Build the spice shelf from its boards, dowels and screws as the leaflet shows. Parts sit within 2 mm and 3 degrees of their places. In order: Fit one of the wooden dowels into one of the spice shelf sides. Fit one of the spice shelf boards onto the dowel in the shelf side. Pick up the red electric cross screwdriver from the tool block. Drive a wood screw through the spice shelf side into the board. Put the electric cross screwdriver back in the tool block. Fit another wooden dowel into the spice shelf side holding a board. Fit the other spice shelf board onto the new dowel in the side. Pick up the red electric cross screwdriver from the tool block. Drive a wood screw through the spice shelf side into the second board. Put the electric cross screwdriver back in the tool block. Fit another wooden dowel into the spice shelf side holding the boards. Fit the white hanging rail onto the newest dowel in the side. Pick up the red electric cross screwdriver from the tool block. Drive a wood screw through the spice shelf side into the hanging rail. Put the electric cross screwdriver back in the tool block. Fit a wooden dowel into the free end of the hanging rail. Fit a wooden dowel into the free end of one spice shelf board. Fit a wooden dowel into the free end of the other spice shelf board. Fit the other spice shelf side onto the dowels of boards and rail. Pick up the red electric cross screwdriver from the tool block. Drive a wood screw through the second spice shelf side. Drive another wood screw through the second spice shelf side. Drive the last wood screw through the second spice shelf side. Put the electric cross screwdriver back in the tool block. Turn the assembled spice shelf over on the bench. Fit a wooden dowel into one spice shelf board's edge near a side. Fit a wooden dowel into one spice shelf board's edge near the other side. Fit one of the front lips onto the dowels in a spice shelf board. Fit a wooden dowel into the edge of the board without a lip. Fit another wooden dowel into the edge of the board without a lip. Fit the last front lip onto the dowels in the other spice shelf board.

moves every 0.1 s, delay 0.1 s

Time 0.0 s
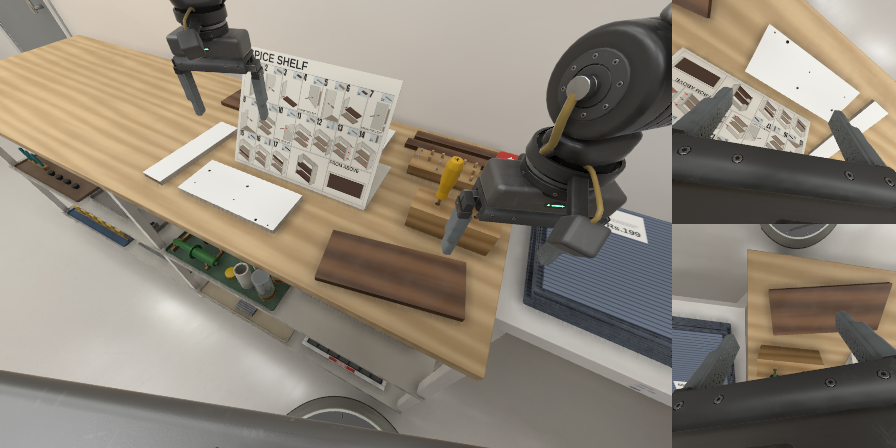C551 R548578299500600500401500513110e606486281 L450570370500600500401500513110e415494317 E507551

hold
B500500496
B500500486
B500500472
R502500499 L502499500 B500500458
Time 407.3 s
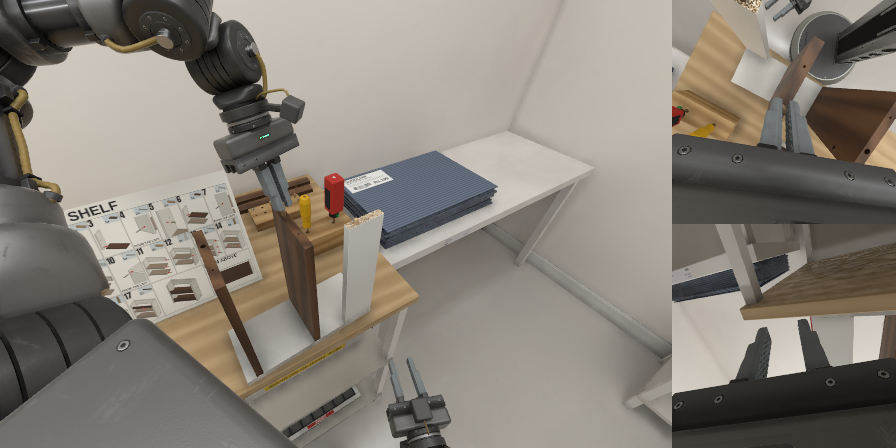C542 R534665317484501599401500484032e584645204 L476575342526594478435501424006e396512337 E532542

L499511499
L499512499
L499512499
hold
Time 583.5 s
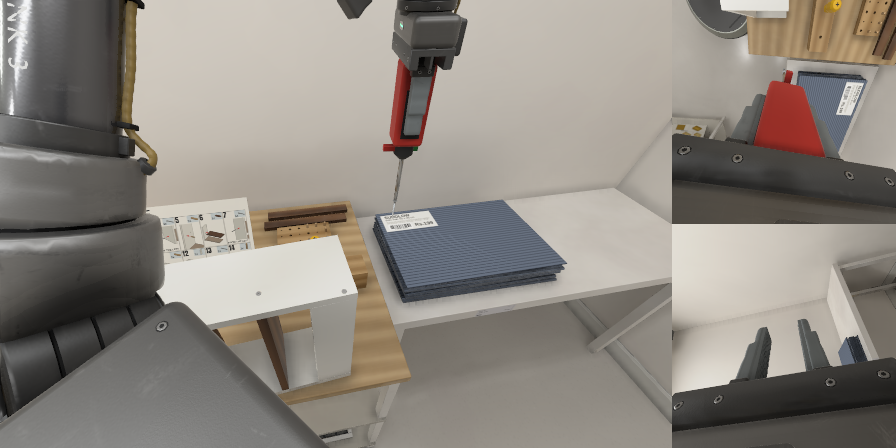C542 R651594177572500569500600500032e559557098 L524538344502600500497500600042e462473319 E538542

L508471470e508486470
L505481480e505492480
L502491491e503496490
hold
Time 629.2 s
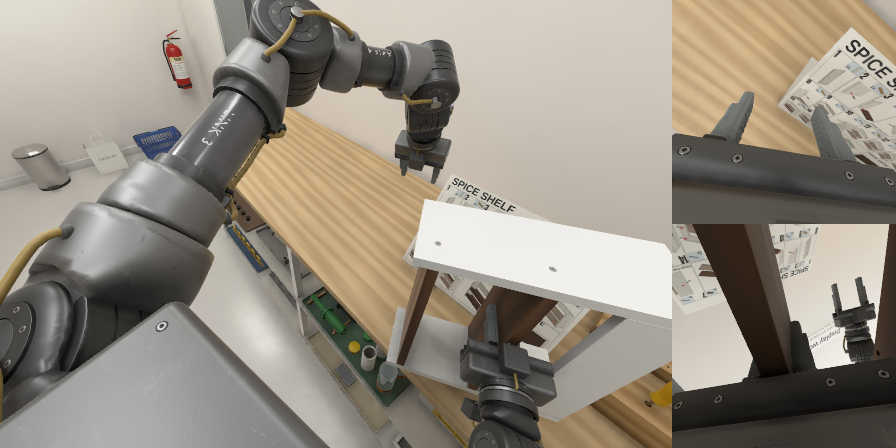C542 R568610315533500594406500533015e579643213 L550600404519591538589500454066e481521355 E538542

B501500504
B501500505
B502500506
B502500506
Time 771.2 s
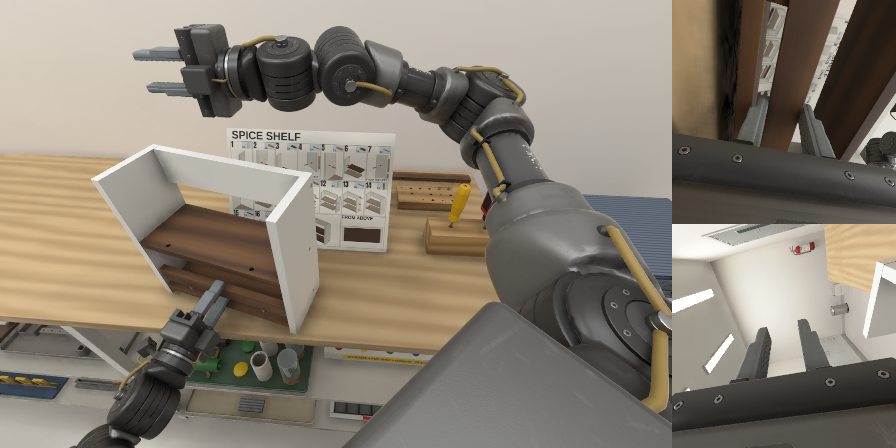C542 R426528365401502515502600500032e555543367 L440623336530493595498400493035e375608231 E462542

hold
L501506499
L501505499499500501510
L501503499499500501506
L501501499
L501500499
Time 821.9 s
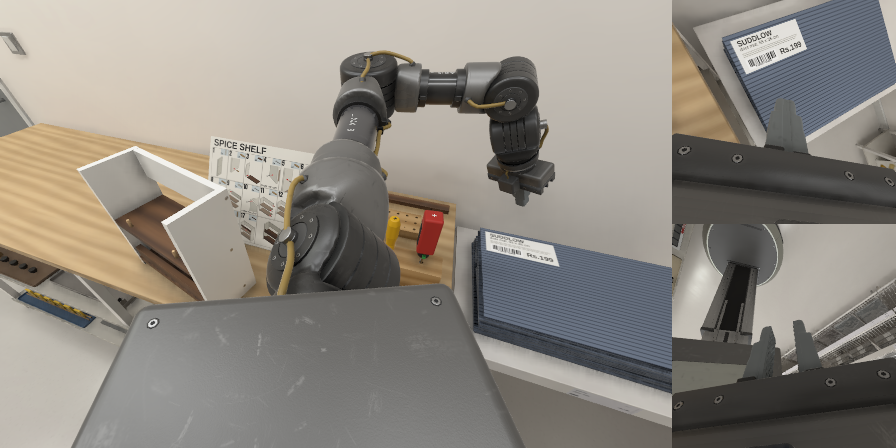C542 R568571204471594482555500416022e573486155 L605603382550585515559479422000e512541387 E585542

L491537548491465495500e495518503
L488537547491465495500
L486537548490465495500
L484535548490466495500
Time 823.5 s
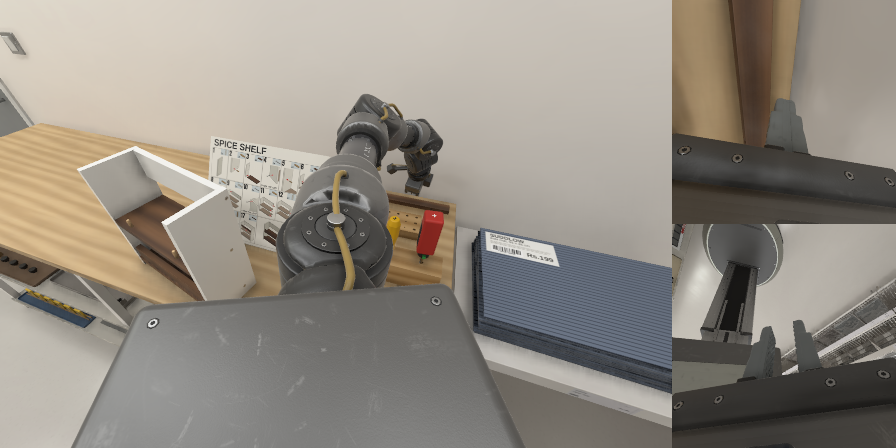C542 R568571204471594482555500416022e573486155 L567649458518587546538451578000e514560387 E585542

L490502510
L498500503
L500499500500500500500
hold
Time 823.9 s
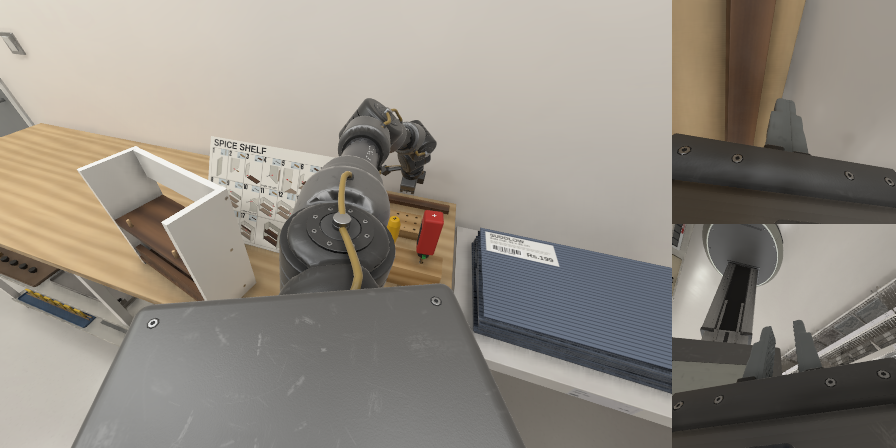C542 R568571204471594482555500416022e573486155 L563650462517587547529450582000e515562387 E585542

hold
hold
L500504500
L500508500
L500512500
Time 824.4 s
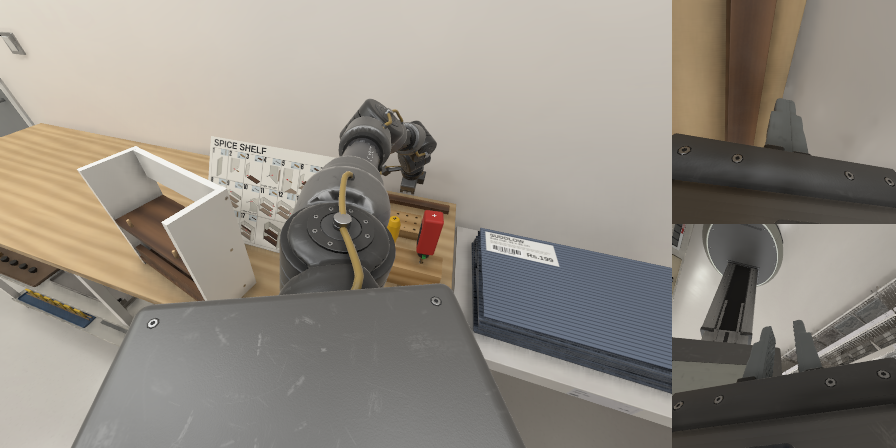C542 R568571204471594482555500416022e573486155 L563651462517587547529450582000e515562387 E585542

L500514499
L499512497
L498508495
L496504490498500501500
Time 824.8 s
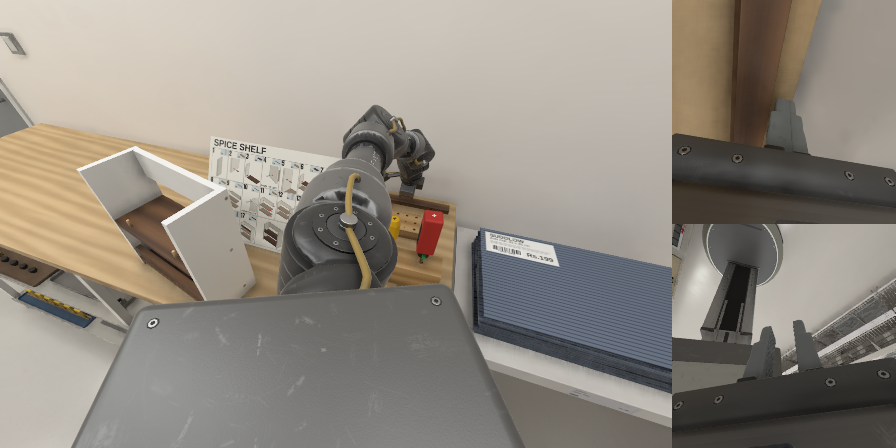C542 R568571204471594482555500416022e573486155 L563656461516587547529450582000e516565386 E585542

L494501485496500501500
L494500482495500502500
L494500483495500502500
L495500483494500502500
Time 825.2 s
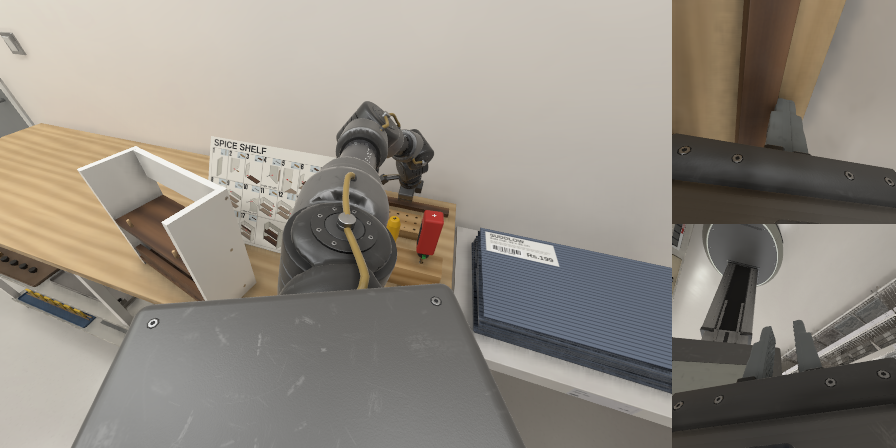C542 R568571204471594482555500416022e573486155 L561656455515589542530455584000e513563387 E585542

L494501484494500502500
L495501486494500502500
L496499489494500502500
L498494494495500501500
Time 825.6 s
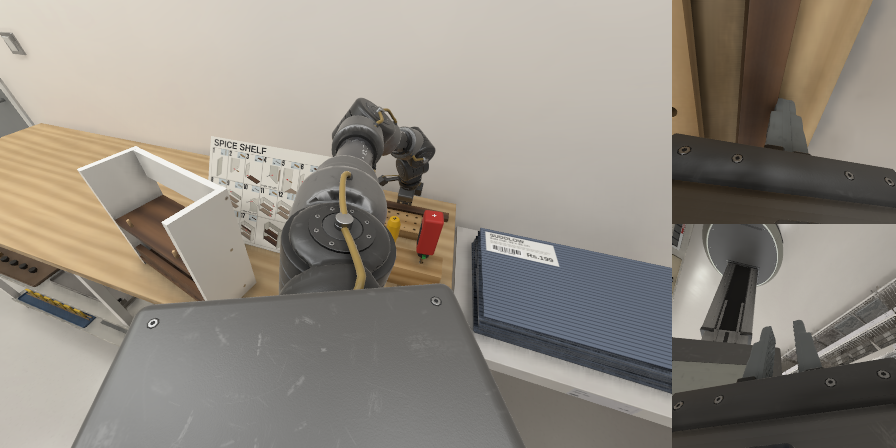C542 R568571204471594482555500416022e573486155 L559657450512593536531462587000e511562388 E585542

L500488498496500501540
L499484498496500502540
L498484495494500502540
L497489491492500503540
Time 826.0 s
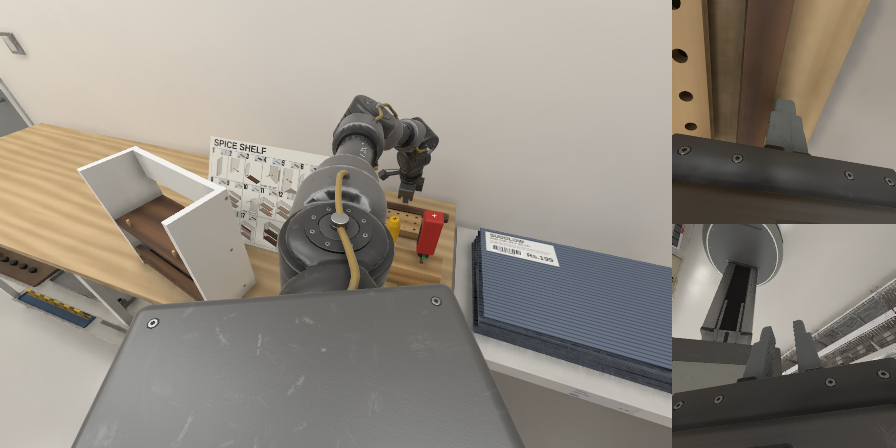C542 R568571204471594482555500416022e573486155 L559652448510595530532468590005e511560388 E585542

L496494488490500504531
L495498486489500505500
L495499486488500504500
L496498487490500504500e521499495
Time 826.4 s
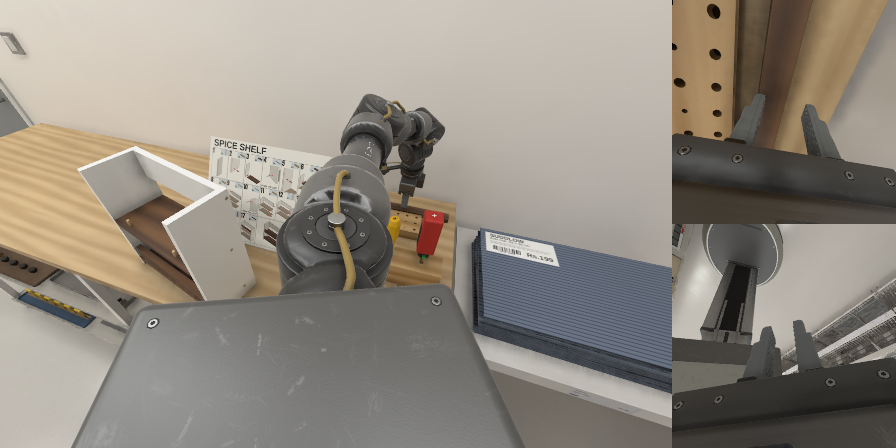C542 R568571204471594482555500416022e573486155 L557650443506599516533483593043e516560387 E585542

L497498491493500503500e517497496
L498498495496500501500e509499498
L499499498
hold
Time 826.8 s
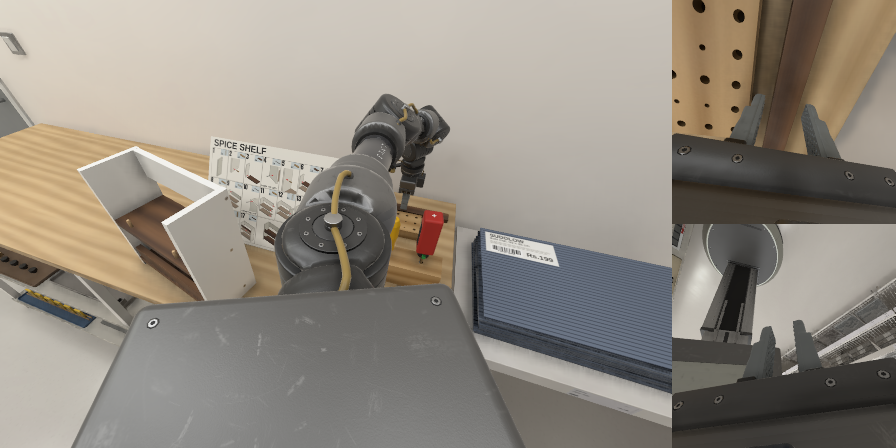C542 R568571204471594482555500416022e573486155 L556649440503600507533493594043e522559385 E585542

hold
hold
L500503501
L500507502
L500512503501500500500
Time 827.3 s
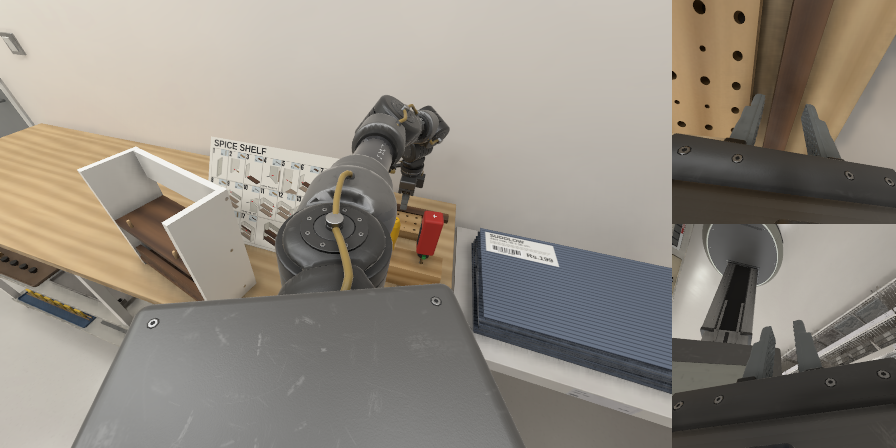C542 R568572204471594482555500416022e573486155 L556650440503600507533493594043e523560385 E585542

L501514503
L501514503
L500512502
L500509501
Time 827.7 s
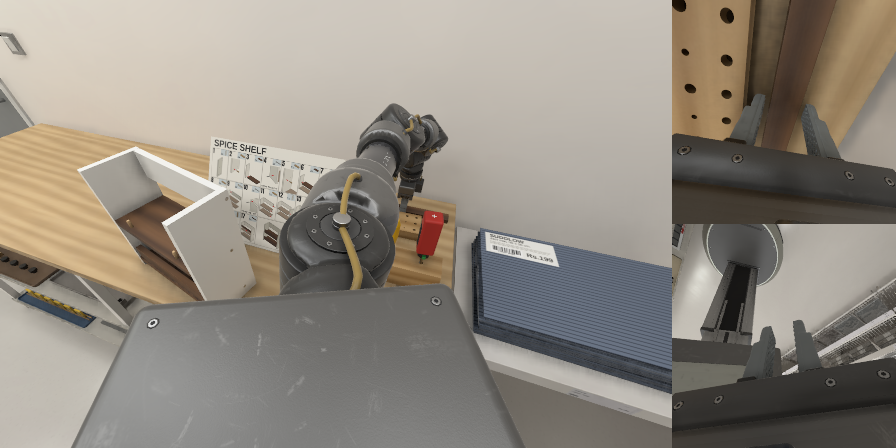C542 R568572204471594482555500416022e573486155 L556656442503600508533492594043e526565384 E585542

L500507500
L500504500
hold
hold
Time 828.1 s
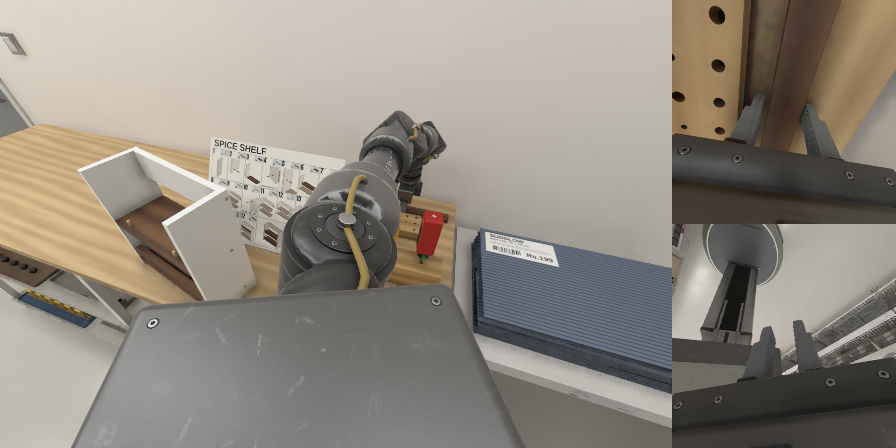C542 R568572204471594482555500416022e573486155 L556658442503600508533492594043e527567383 E585542

L500500500500500500460
L500500500500500500460
L500500500500499500460
L500500500500499500490
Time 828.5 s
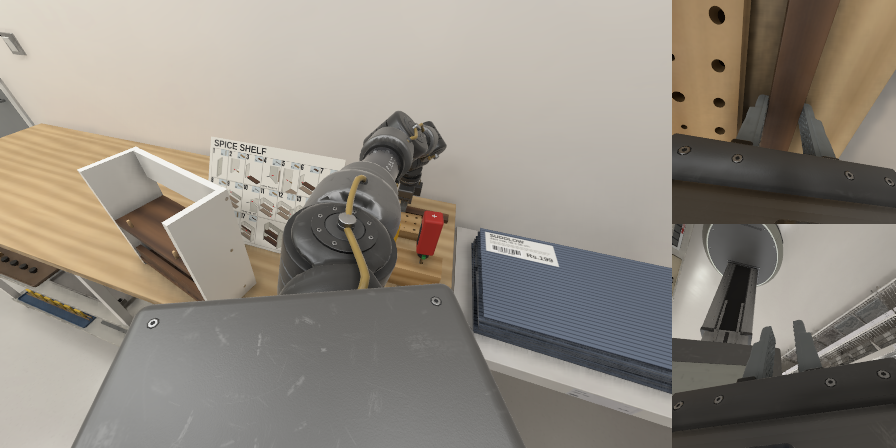C542 R568572204471594482555500416022e573486155 L556658442503600508533492594035e527567383 E585542

L500500500500500500490
L500500500500500500490
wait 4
L500497499
L500493499
L500484499
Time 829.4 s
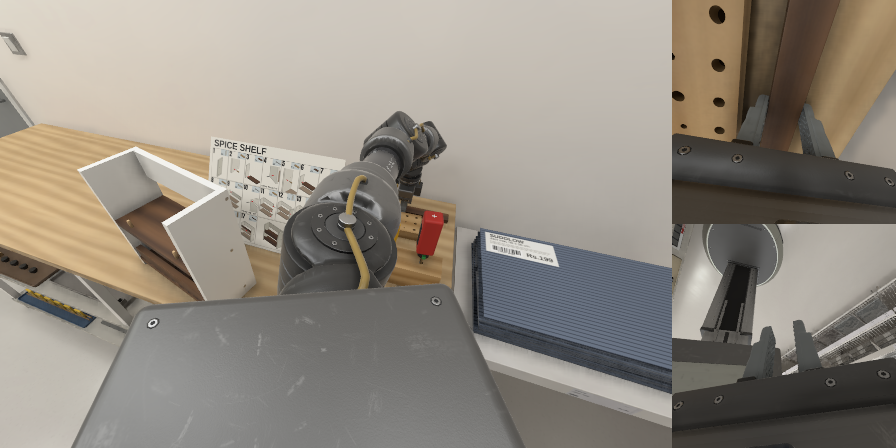C542 R568572204471594482555500416022e573486155 L556658442503600508533492594035e527566383 E585542

L500475497
L506469493
L514468489
L527472481
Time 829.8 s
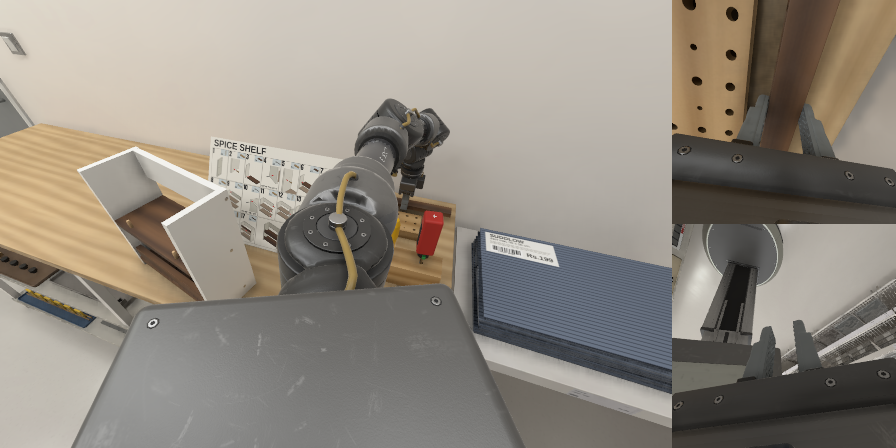C542 R568572204471594482555500416022e574486155 L558648440503600508532492594035e524558385 E585542

L537476472
L543481463
L541486457
L535490454
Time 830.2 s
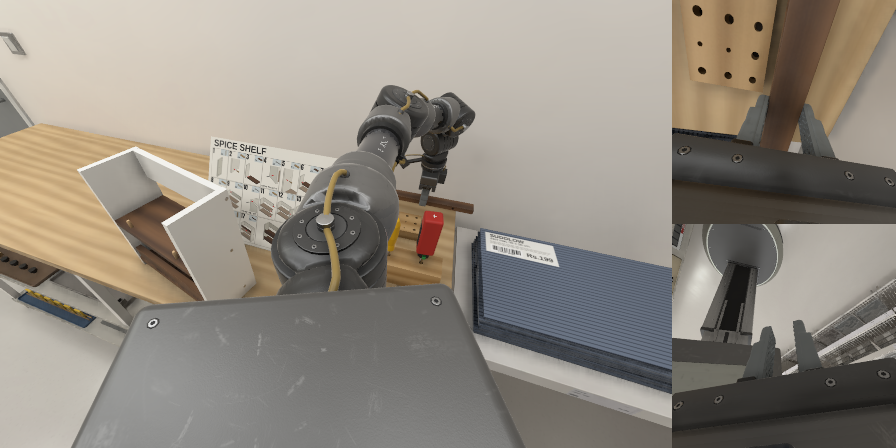C542 R568572204471594481555500416022e573486155 L572639428503600508533492594035e526554384 E585542

L532492453e506491497
L529495451
L529496447
L526496444
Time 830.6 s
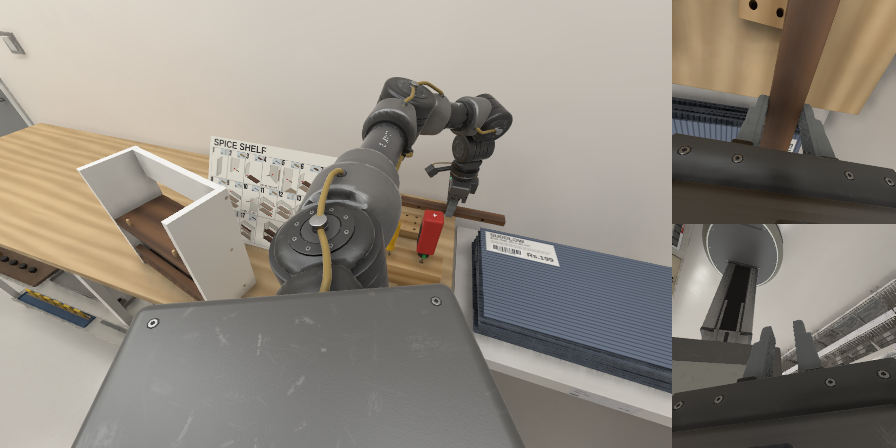C542 R568571204471594482555500416022e573486155 L585635409503600508532491594035e530550383 E585542

L525496443e516490493
L523495443e520490491
L521494442e524486488
L519493441e524487487
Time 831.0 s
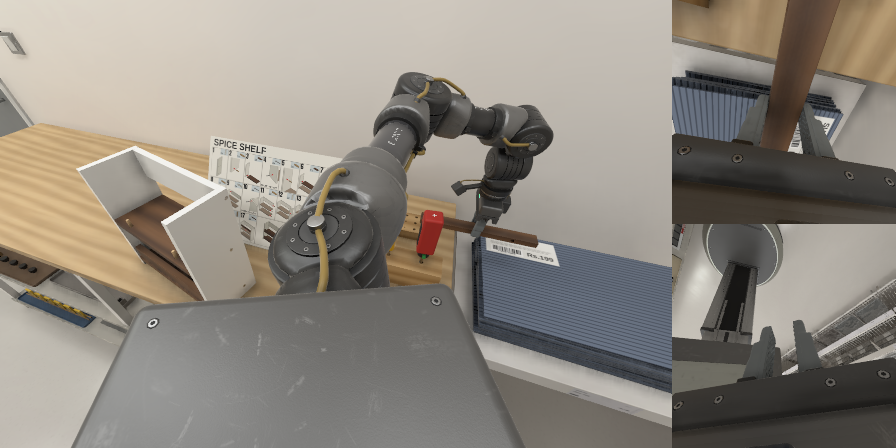C542 R568571204471594482555500416022e573486155 L594634389503600508532491594035e535548381 E585542

L519491442e526488485
L517490443e528486482
L515489446e527485481
L514486445e527483479
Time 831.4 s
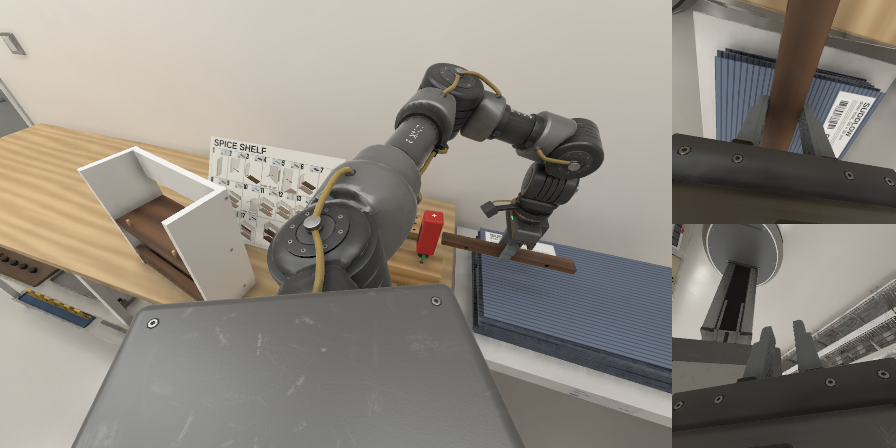C542 R568571204471594482555500416022e573486155 L603631363503600508532491594035e548541373 E585542

L514483444e528479475
L514480444e529479472
L513478444e527477470
L512476446e525475468
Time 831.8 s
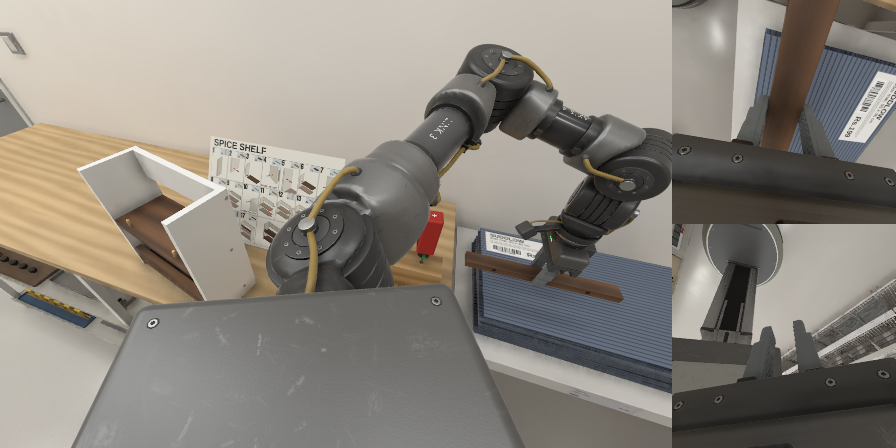C542 R568571204471594482555500416022e573486155 L609624341503600508532491594035e559533362 E585542

L511475449e522476468
L510472451e519475466
L509468450e517470462
L509464450e514469461
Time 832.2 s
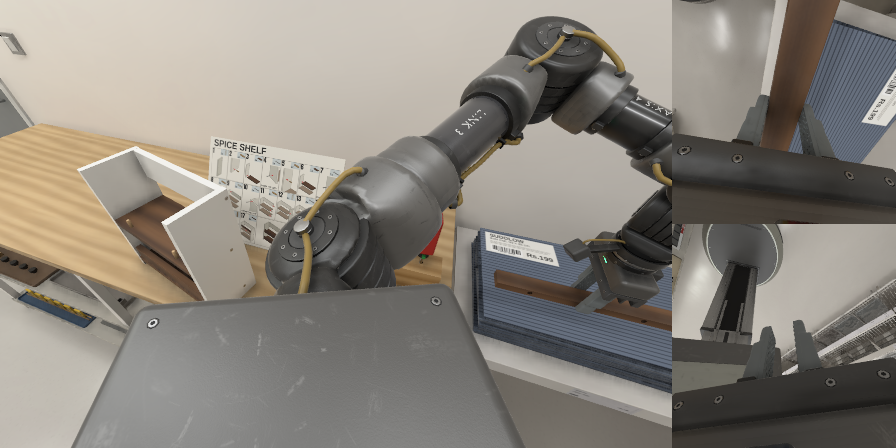C542 R568571204471594481555500416022e573486155 L613613320503600508532492594035e567521348 E585542

L508461452e511467459
L508459454e506466459
L508457456e504468459
L507456459e501470459
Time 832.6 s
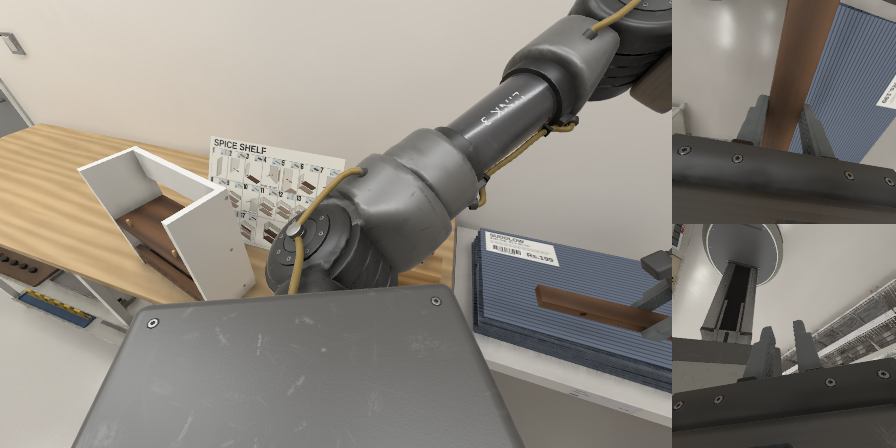C542 R568571204471594482555500416022e573486155 L616599303503600508532492594035e570511336 E585542

L507454461e496467457
L506455465e493470459
L505458469e493475463
L503467476e493480470
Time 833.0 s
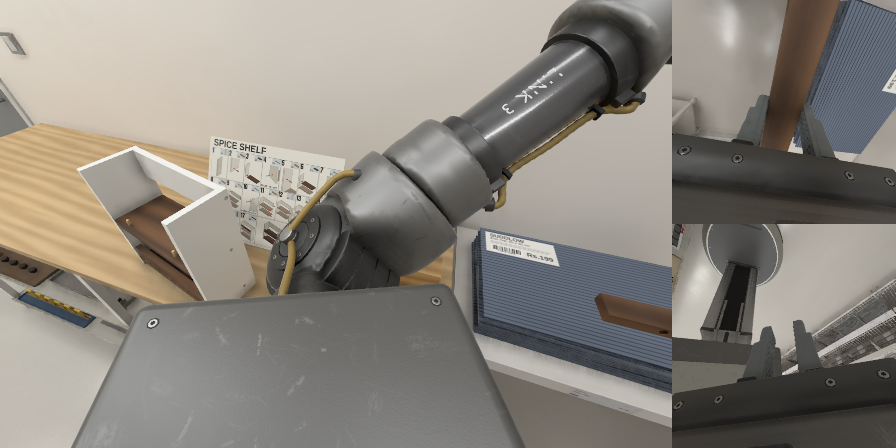C542 R568571204471594482555500416022e573486155 L619579285503600508532492594035e568496315 E585542

L502477484e492483476
L501489493
L501496498
hold
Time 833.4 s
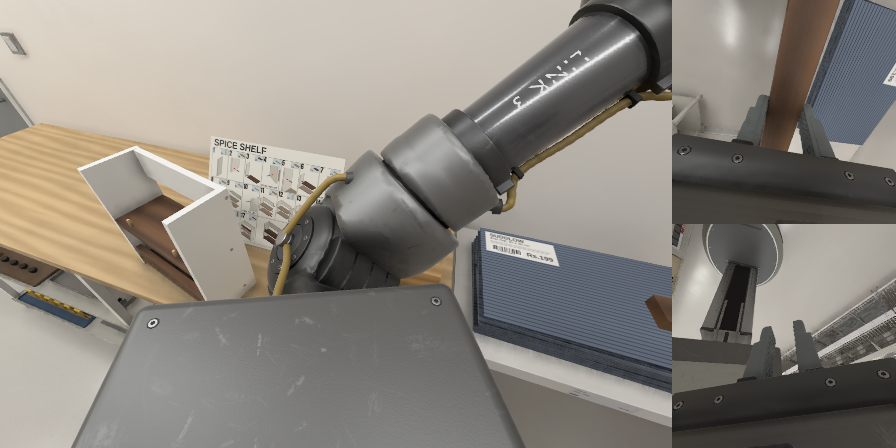C542 R568571204471594482555500416022e573486155 L620571280503600508532492594035e566492309 E585542

hold
hold
B496500498
B484500493
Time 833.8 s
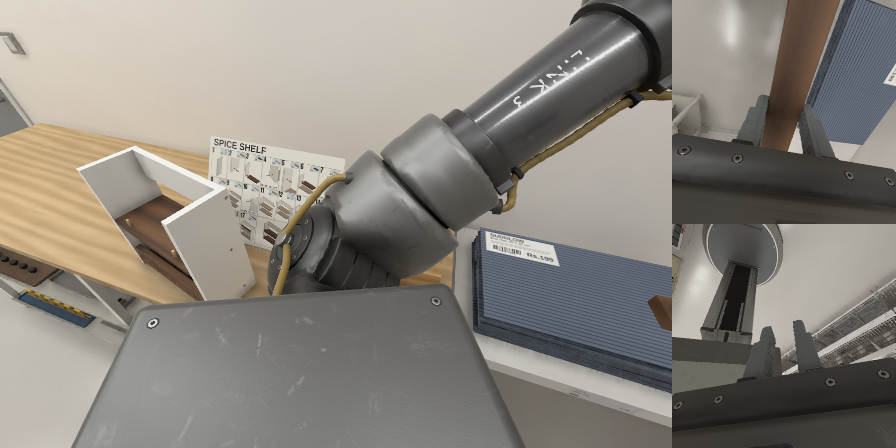C542 R568571204471594482555500416022e573486155 L620571279503600508532492594035e566492309 E585542

B469500488
B457500488
B449500486
B448500484
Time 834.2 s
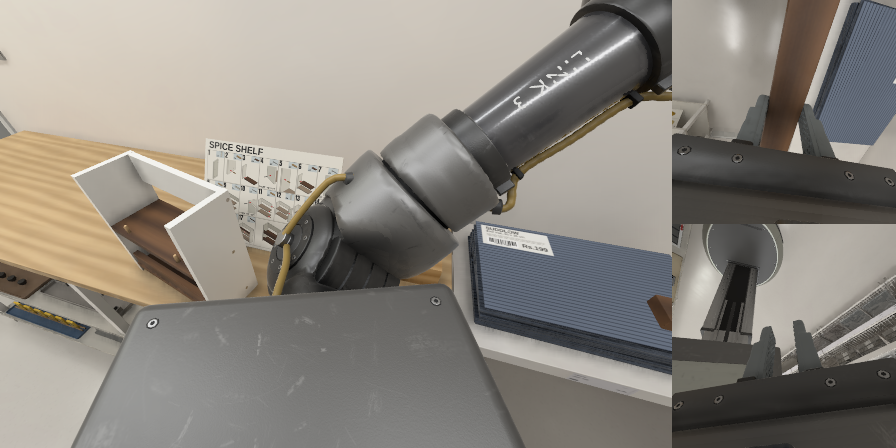C542 R568571204471594482555501416022e568486154 L620572280502600508532492594035e562492308 E585542

B455499486
L504502502 B466499490
B482499495
B495499502
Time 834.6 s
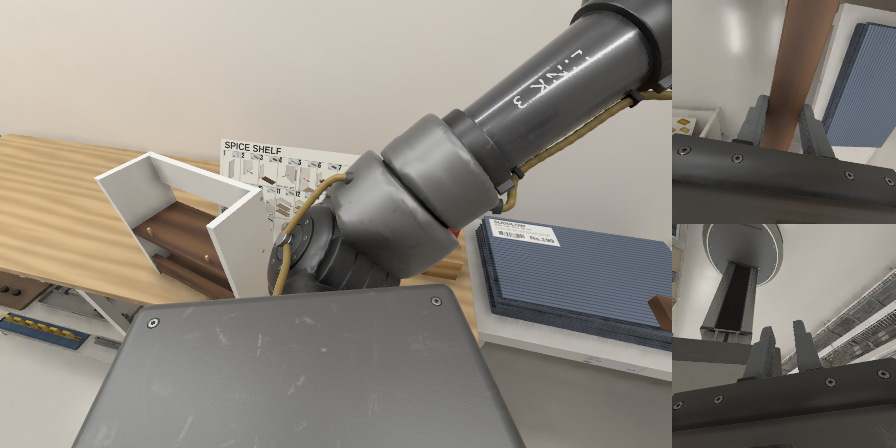C542 R569571204472594482555500416022e575486155 L621570279504600508532491594035e568492310 E585542

L505503501500500501500 B500499505
B501499509
B500499514
L497497500 B500499520
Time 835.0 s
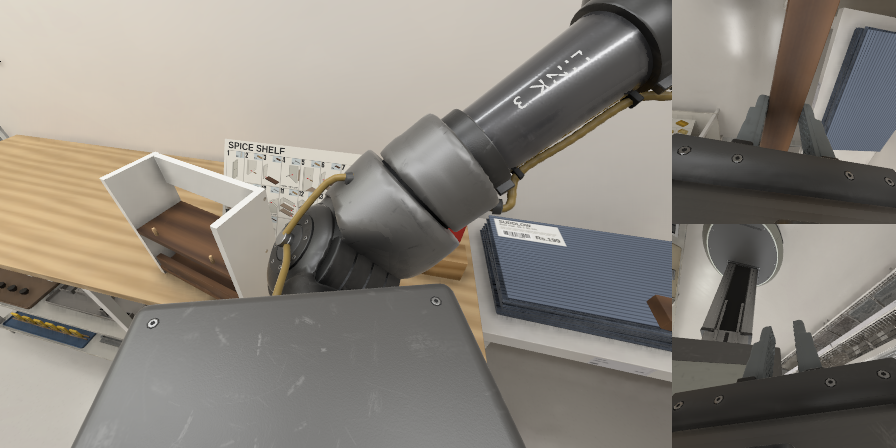C542 R568571204471594482555501416022e573486156 L620572279502600508532492594035e565492309 E585542

B500499526
B500499532
L502501502 B500499538
B500499542
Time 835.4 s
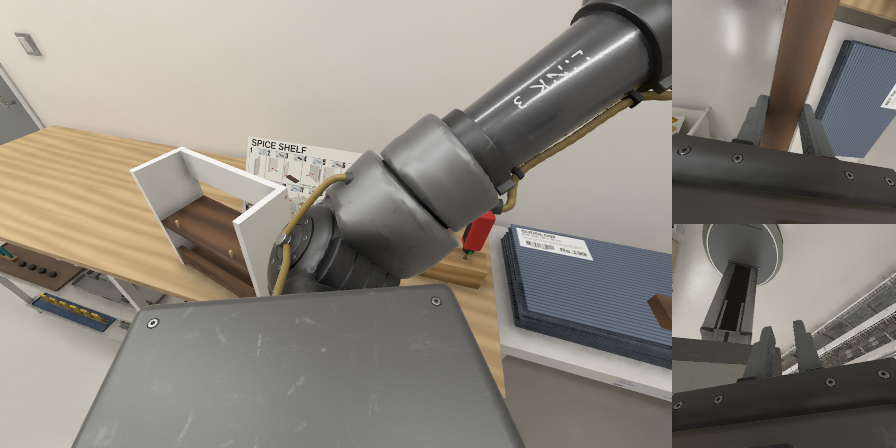C542 R568571204471594482555500416022e573486155 L620571280503600508533492594035e566492309 E585542

B500499547
R498499501 B500499552
L498499500 B500499557
R500500501 B500499560
